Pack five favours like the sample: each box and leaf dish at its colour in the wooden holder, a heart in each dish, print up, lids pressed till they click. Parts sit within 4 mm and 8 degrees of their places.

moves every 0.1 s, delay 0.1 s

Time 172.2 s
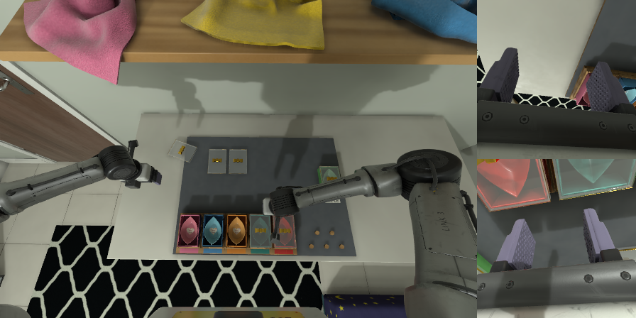C569 R531684273500600500400500502058e606603280 L416668296500600500600500499081e358589248 E500569

R472504547
R472505546
R473507546
R473508546
R473509545
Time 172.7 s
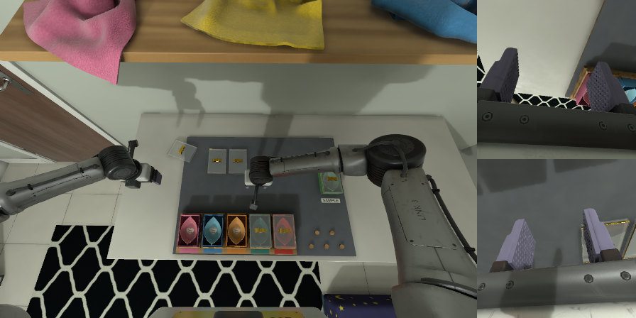C569 R516687299500600500400500502058e589602288 L416668296500600500600500499081e358589248 E500569

R473510545
R473512545e459506506
R475514543
R480516534
R487516523
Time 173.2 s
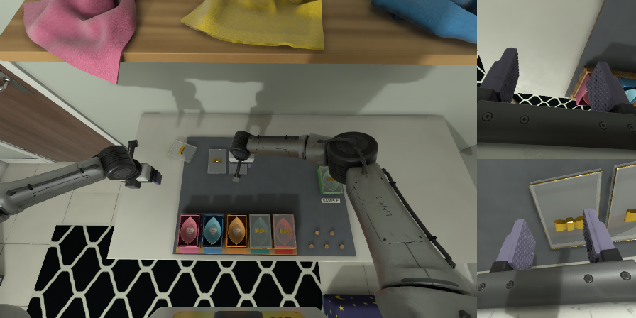C569 R502694323500600500400500502058e568606292 L416668296499600500600501499081e359589248 E500569

R494510511
hold
hold
R501501499
hold
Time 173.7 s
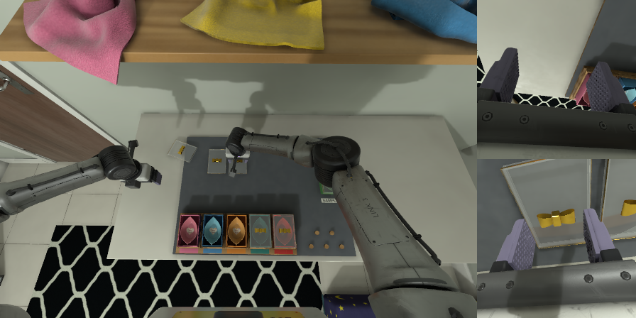C569 R499697327500600500400500502058e560609291 L416668296500600500600500499081e358589248 E500569

hold
hold
hold
R500501500
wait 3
R500506500
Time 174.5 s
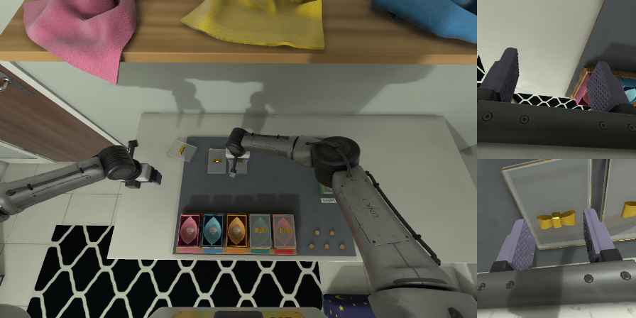C569 R499697327500600500400500502058e560610291 L416668296500600500600500499081e358589248 E500569

R500512499500500500479
R500512499
R500508500
hold
hold
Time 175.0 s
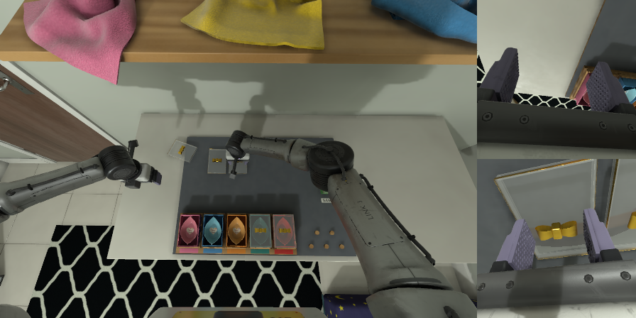C569 R499702327500600500400500502049e558613289 L416668296500600500600500499081e358589248 E500569

hold
hold
hold
R500499499
R500493495
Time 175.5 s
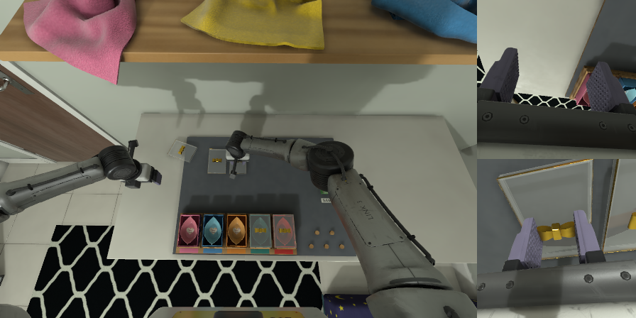C569 R499702327500600500400500502039e558613289 L416668296500600500600500499081e358589248 E500569

R500486488
R500482474
R500481460e521486506
R500483451
R499485450
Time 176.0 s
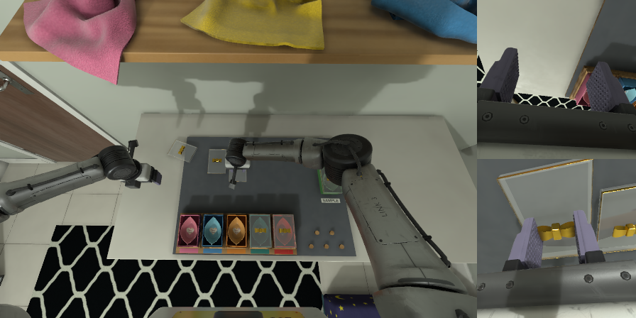C569 R499693311500600501400500502039e568606292 L416668296500600500600500499081e358589248 E500569

R499488448
R499489448
R499491448
R499492448
R499494448
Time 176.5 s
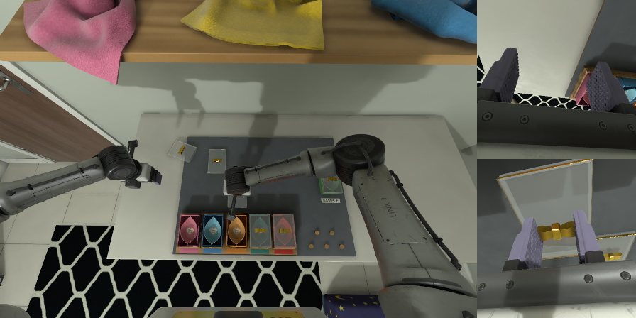C569 R498687285500600501400500502039e572607291 L416668296500600500600500499081e358589248 E500569

R499495448e495509496
R498497448
R498500450
R499505459
R500508472
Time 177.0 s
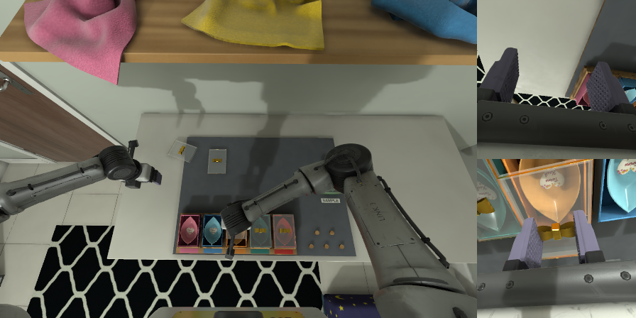C569 R498686257500600500400500502039e570614288 L416668296500600500600500499081e359589248 E500569

R500505486
R500502496
hold
R500500501499500500497
hold
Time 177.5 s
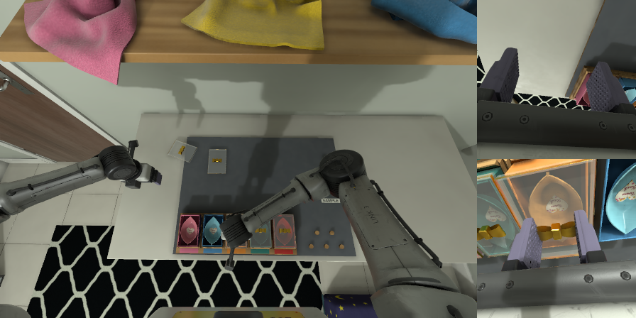C569 R498688252500600500400500502041e568618286 L416668296500600500600500499081e358589248 E500569

R500500500500500500505
R500501500
R500505500
R500509501
R500509500
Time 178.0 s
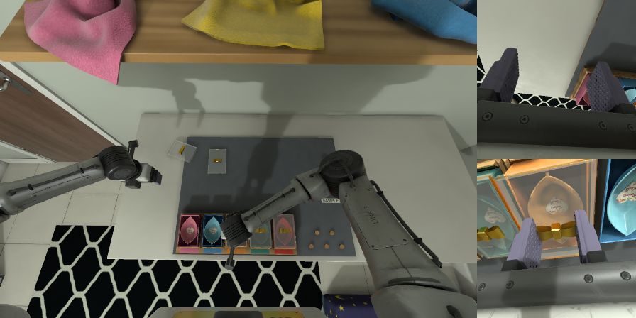C569 R498689252500600500400500502041e568618286 L416668296500600500600500499081e358589248 E500569

R500508500
R500509500
R500510500
R500513500
R501515500
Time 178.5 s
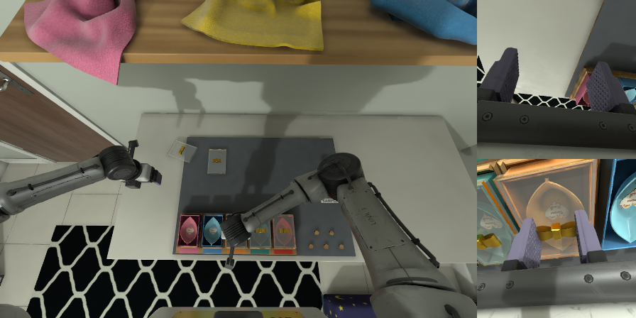C569 R497693252500600500400500501042e567620284 L416669296500600500600500499081e358589248 E500569

R501514500
R501513500
R501507500
R501500500
R501497500
R501495500
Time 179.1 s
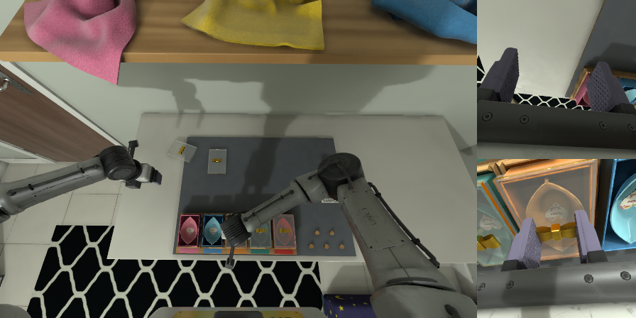C569 R498692252500600500400500501041e568620285 L416668296500600500600500499081e359589248 E500569

R500496501
hold
hold
hold
R500502500
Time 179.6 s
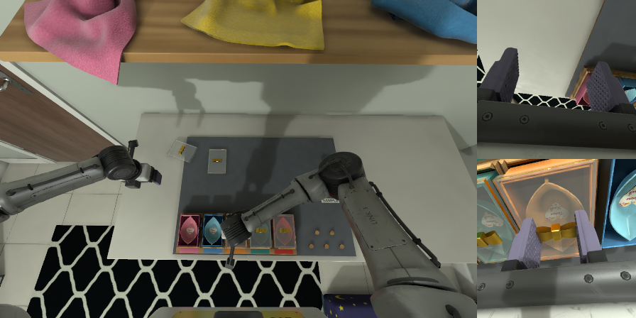C569 R498691252500600500400500502041e568619285 L416668296500600500600500499081e358589248 E500569

R500505499501500500513
hold
hold
hold
hold
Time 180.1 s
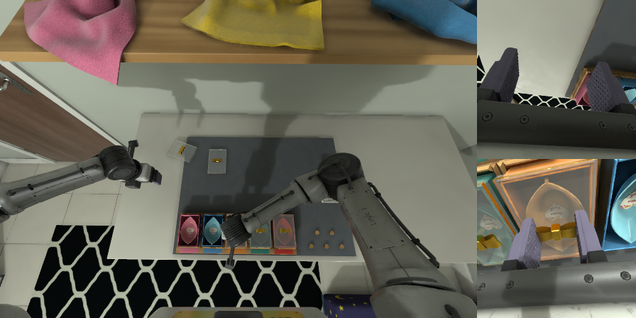C569 R498693252500600501400500502050e568620284 L416668296500600500600500499081e358589248 E500569

hold
R500498500
R499487501
R498477506500500500504
R493480524
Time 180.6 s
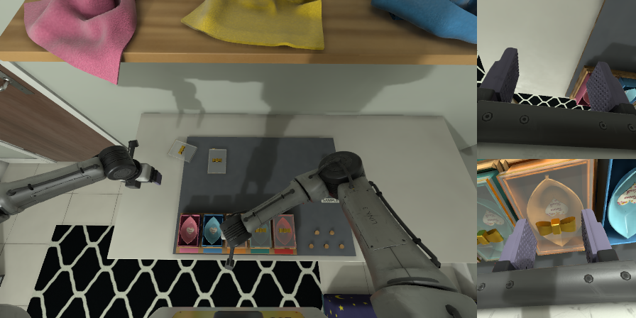C569 R497689252500600501400500502058e568619285 L416668296500600500600500499081e358589248 E500569

R488489543
R484496553
R483501554
R484504553
R484505553
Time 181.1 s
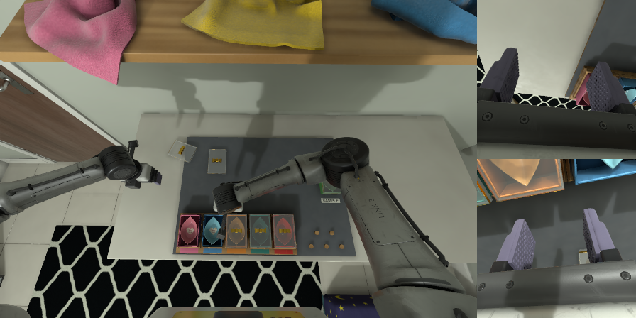C569 R490685277500600500400500502058e566610291 L416668296500600500600500499081e358589248 E500569

R484507554
R484508554
R484509553
R484511552
R484514551500500500500
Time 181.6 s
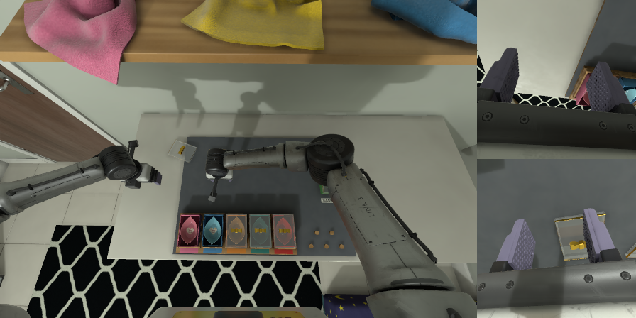C569 R482689306500600500400500502058e556608292 L416668296500600500600500499081e358589248 E500569

R485515549
R488516539
R492516527
R496511513
hold
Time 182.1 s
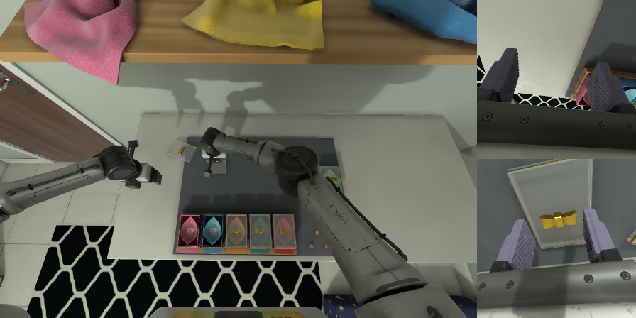C569 R475697328500600499400500502058e534613286 L416668296499600500600501499081e359589248 E500569

R500501500
hold
R500502499
R500507499
R500512500500500500479
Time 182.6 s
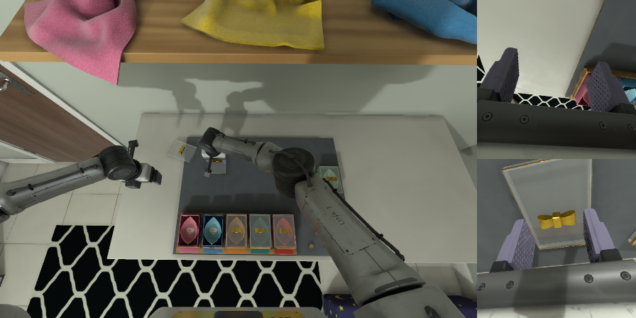C569 R475699328500600500400500502058e534614285 L416668296500600500600500499081e358589248 E500569

R499511500
R499508499
hold
hold
hold
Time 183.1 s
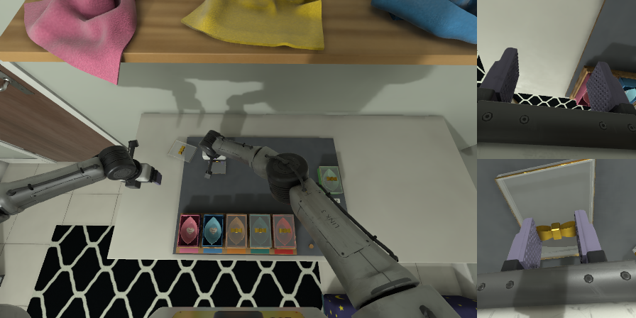C569 R475702327500600500400500502040e531616283 L416668296500600500600500499081e358589248 E500569

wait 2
R500499500
R500493495
R500486488e520489513
R501482474
R500481460
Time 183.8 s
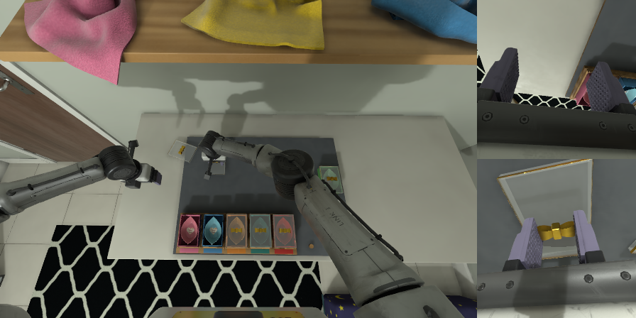C569 R475699325500600500400500502039e535614286 L416668296500600500600500499081e358589248 E500569

R500483451
R500485449
R500487449e514494505
R499489449
R499490448
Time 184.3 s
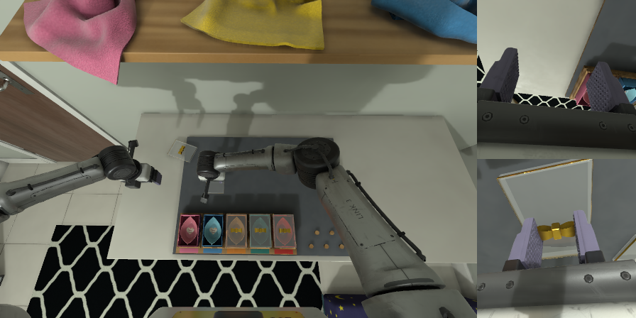C569 R475690300500600500400500502039e549609291 L416668296500600500600500499081e358589248 E500569

R499492447
R500494447
R499495447
R499497448
R500500450
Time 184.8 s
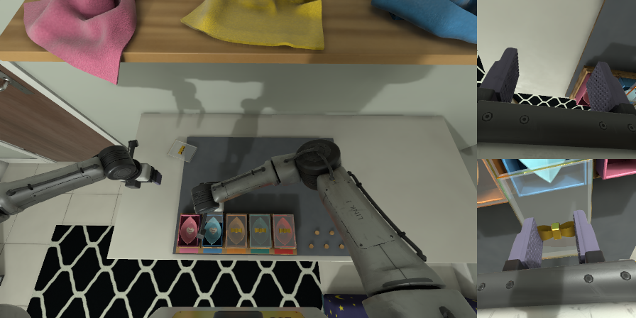C569 R475686271500600500400500502039e549612289 L416668296500600500600500499081e358589248 E500569

R500505459
R499508472
R499506487
R500502496
hold
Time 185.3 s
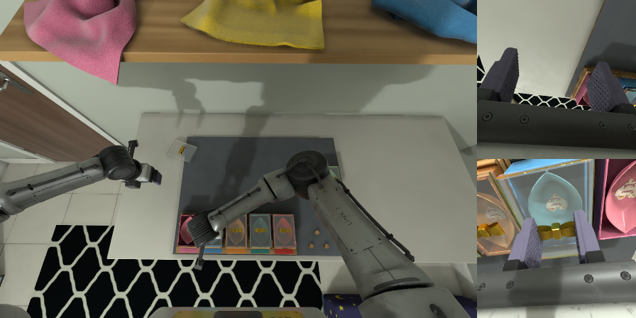C569 R474688253500600500400500502040e546618285 L416668296500600500600500499081e358589248 E500569

R500500500500500500497
R500501501
R500505501500500500505
R501509501499500500500
R500509500
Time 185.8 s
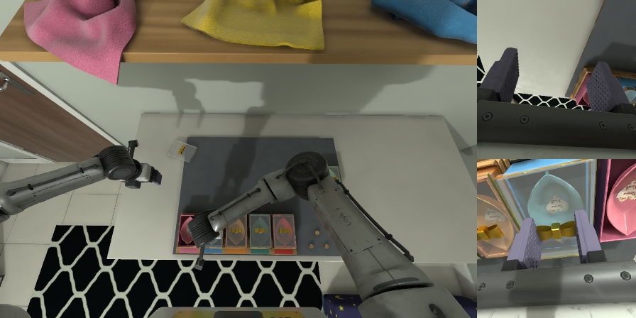C569 R475689253500600500400500502041e546619285 L416668296500600500600500499081e358589248 E500569

R500508500
R500509500
R500510500
R500513500
R500515500
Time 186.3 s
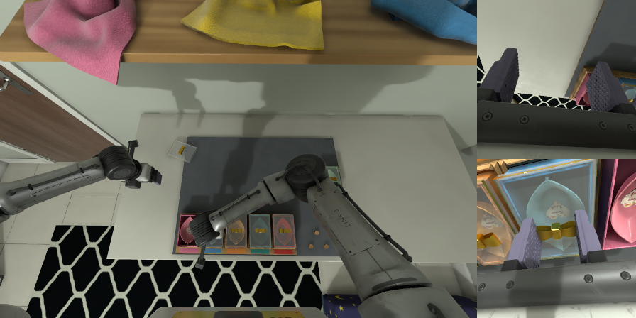C569 R475693253500600499400500502042e546620284 L416668296500600500600500499081e358589248 E500569

R500514500
R500513500
R500507500e499500500
R500500500
R500497500
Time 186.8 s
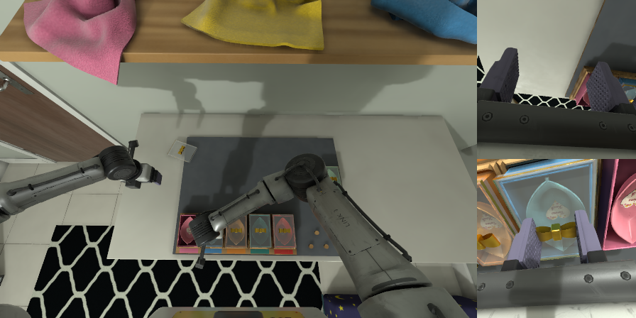C569 R475693253500600499400500502041e545620284 L416668296500600500600500499081e359589248 E500569

R500495500
hold
R500498500
hold
hold
hold
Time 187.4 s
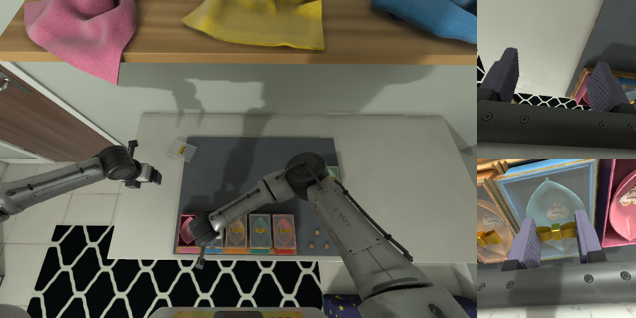C569 R475691253500600499400500502041e545619285 L416668296500600500600500499081e358589248 E500569

hold
R500503501
R500506501500500500513
hold
hold
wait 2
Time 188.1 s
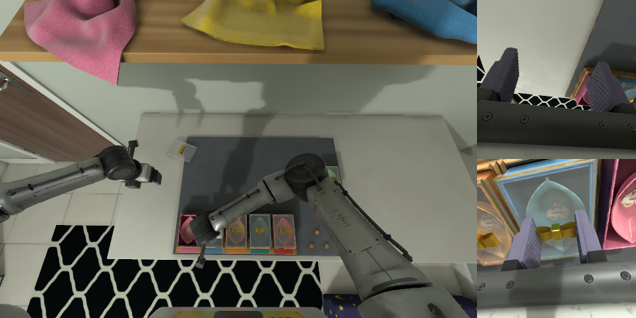C569 R475693253500600499400500502046e545620284 L416668296500600500600500499081e358589248 E500569

hold
R501499500
R502488500
R506478502
R524479509
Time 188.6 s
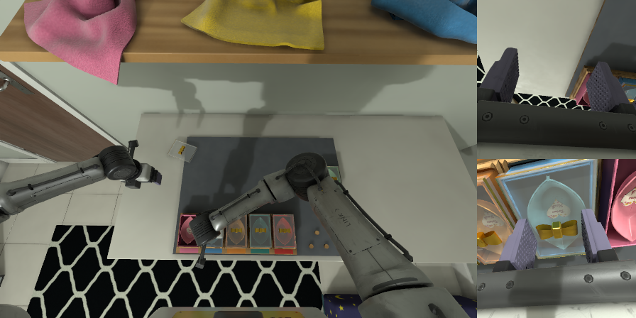C569 R475690253500600499400500502054e546619285 L416668296500600500600500499081e358589248 E500569

R543486514
R553490517
R554491518
R552492518
R552492517 L500501502500498500477
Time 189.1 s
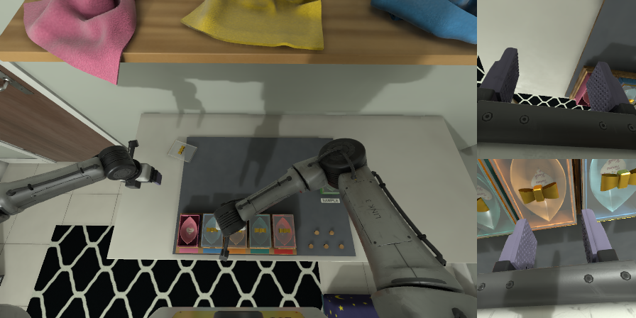C569 R499682261500600499400500502054e574607291 L416668296500600500600500499081e358589248 E500569

R553492517 L504506509500491499500
R553492518 L507512518500482498500
R554492518 L511518529500476498500
R553493517 L514523537499473498500
R553493517 L516526541499472498500
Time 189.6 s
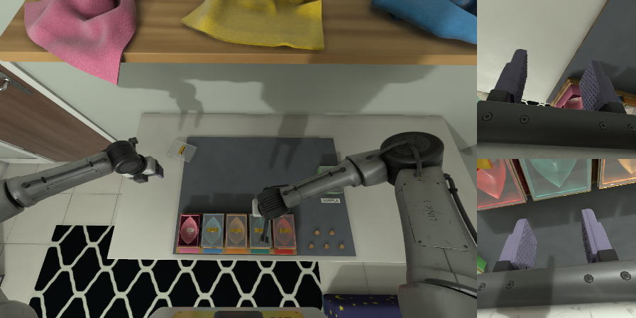C569 R526678270500600499400500502054e598597287 L418673304502600500597498522058e363593253 E500569

R553492518 L516527542499473498500
R552492518501500500500e548481468 L516527541499473498500e532521527
R552493517e545484464 L515526542499473498500e535520527
R553493517e541487461 L515526541499473498500e538520525
R553493518e537488459 L515526540499473498500
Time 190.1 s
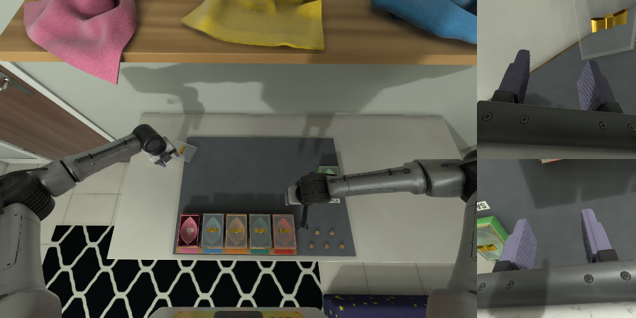C569 R555673279500600500400500502054e624585271 L427687326506600499573496568058e380605268 E500569

R553494517e531487462 L512521533499475498500
R553494518 L508515523498478499500
R552494518 L504507512499487499500
R551494517 L501502504
R543496514
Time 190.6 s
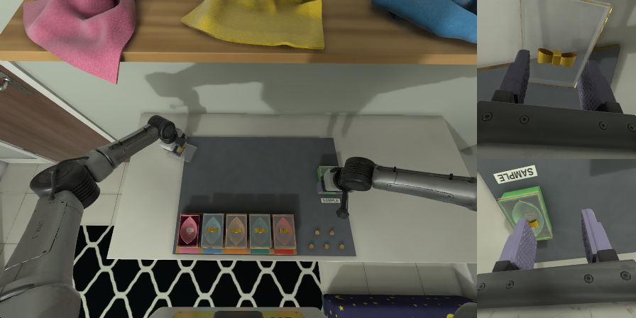C569 R587669289500600500400500502054e642576248 L433697341510599499539497592058e396613277 E500569

R532498511
R517499506
R505500502
hold
hold
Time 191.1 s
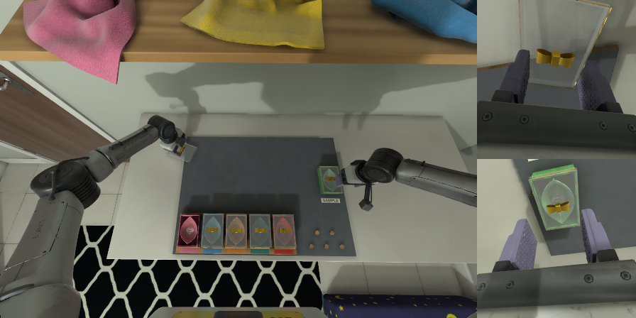C569 R598668293500600500400500502054e644575244 L433697341510599499539497592058e396613277 E500569

hold
hold
L500506500500499500500
L500512500500499500479
L501513499
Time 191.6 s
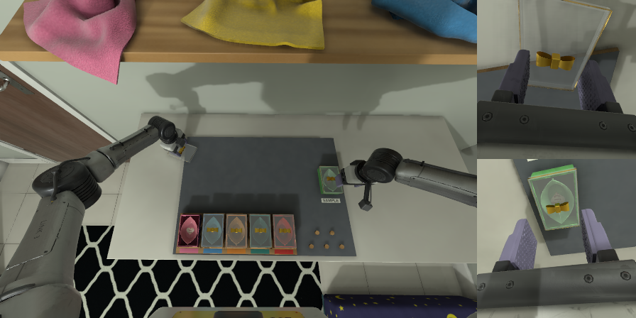C569 R598668293500600500400500502054e644575244 L433699341510599499539497592058e397614277 E500569

L501508500
L500504500
hold
hold
hold
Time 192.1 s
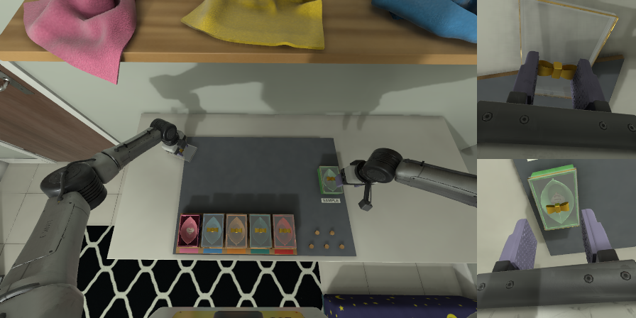C569 R598668293500600500400500502054e644575244 L433702341510599500539496592039e399616277 E500569

hold
L500499499500501501500
L501493494500504501500
L503486487501509501500
L505482473501514501500
L508482459501518501500e468486485
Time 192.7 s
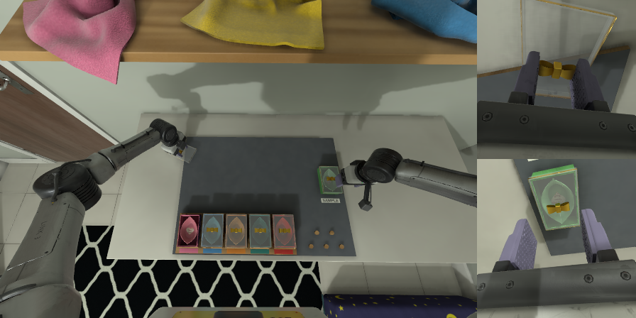C569 R598668293500600500400500502054e644575244 L434699338509600500545496589038e395614275 E500569

L510484451502519501500e469486483
L511486449501518501500e473489483
L512489447501518501500e478493484
L512490447501518501500
L512491447500518501500
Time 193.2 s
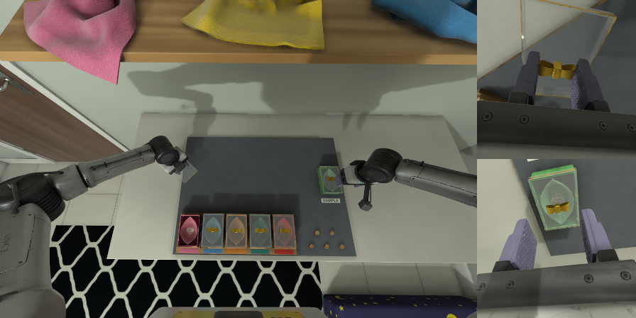C569 R598668293500600500400500502054e644575244 L440690310506600500575495566038e377607265 E500569

L511492448500517502500
L511493448501517502500
L512494447500518501500e493499491
L512495447500518501500e495501493
L511496448500518501500e498505493
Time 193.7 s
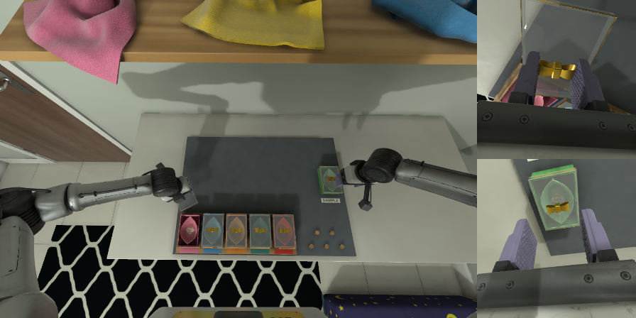C569 R598668293500600500400500502054e644575244 L446686281503600500592497538038e372608259 E500569

L511498447500519502500e501509494
L511501449500519502500e504512495
L510505460500518501500e506513497
L507508471500516501500e507511499
L503506485500510501500
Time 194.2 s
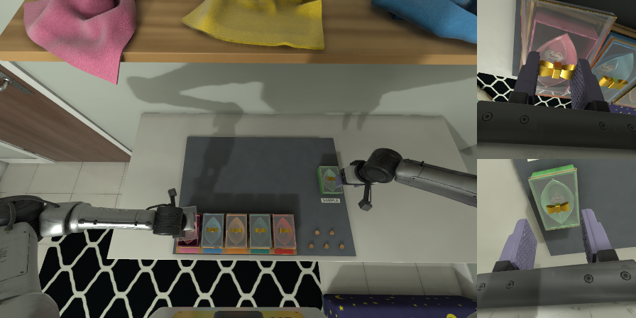C569 R598668293500600500400500502054e644575244 L451686256501600500600499504038e374613256 E500569

hold
hold
hold
L500505500499499500500
L499509500
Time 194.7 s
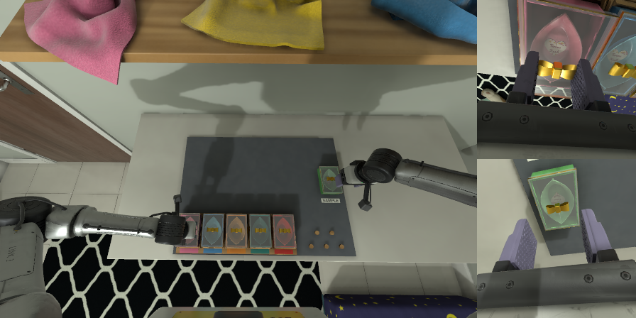C569 R598669293500600500400500502054e644575244 L452688253500600500600500498040e375614256 E500569

L500510500
L500509500
L500509500500500500505
L500510499
L500512499
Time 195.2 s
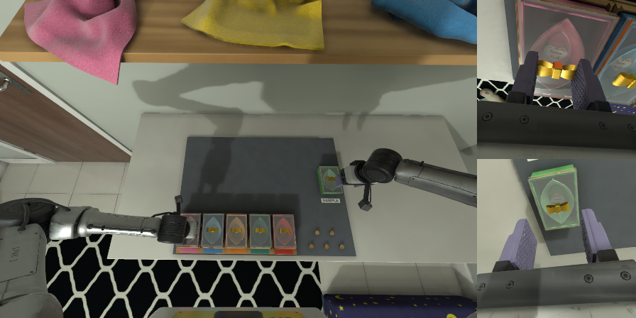C569 R598669293500600500400500502054e644575244 L452692253500600500600500499041e376616255 E500569

L500514500
hold
hold
L500505499
L500499499
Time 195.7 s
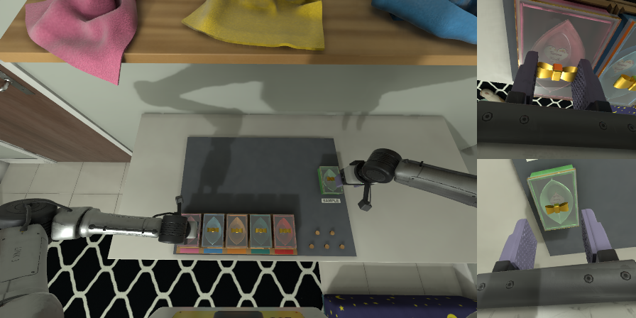C569 R598669293500600500400500502054e644575244 L452693253500600500600500499041e376616255 E500569

L500496499
L500494500
L500495501
hold
hold
